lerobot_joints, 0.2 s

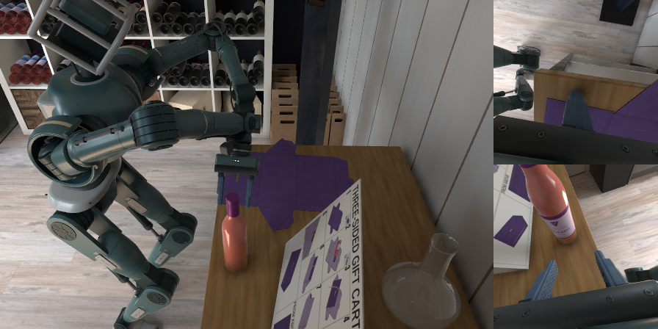R joints 120 12 -127 95 -76 100 -23, 451 -179 109, 0 -67 -74, -100 -1 1, 62. L joints 104 45 -113 112 -85 76 -24, 417 188 15, -1 2 -100, 100 4 -1, 0. Torso joints 319. Base. Camera 608 -882 834, -13 76 -64, 99 16 -1
{"right_j1.pos": 120.2, "right_j2.pos": 11.5, "right_j3.pos": -127.1, "right_j4.pos": 94.6, "right_j5.pos": -75.6, "right_j6.pos": 100.3, "right_j7.pos": -22.9, "right_grip.pos": 57, "left_j1.pos": 103.9, "left_j2.pos": 45.3, "left_j3.pos": -112.8, "left_j4.pos": 112.1, "left_j5.pos": -85.4, "left_j6.pos": 75.7, "left_j7.pos": -23.7, "left_grip.pos": 0, "t1.pos": 318.9, "forward.pos": 0.0, "left.pos": 0.0, "turn_left.pos": 0.0}

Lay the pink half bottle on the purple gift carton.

{"right_j1.pos": 122.1, "right_j2.pos": 10.7, "right_j3.pos": -129.6, "right_j4.pos": 91.0, "right_j5.pos": -77.6, "right_j6.pos": 105.2, "right_j7.pos": -27.5, "right_grip.pos": 87, "left_j1.pos": 103.8, "left_j2.pos": 45.2, "left_j3.pos": -112.9, "left_j4.pos": 112.1, "left_j5.pos": -85.4, "left_j6.pos": 75.7, "left_j7.pos": -23.7, "left_grip.pos": 0, "t1.pos": 318.8, "forward.pos": 0.1, "left.pos": -0.1, "turn_left.pos": 0.0}
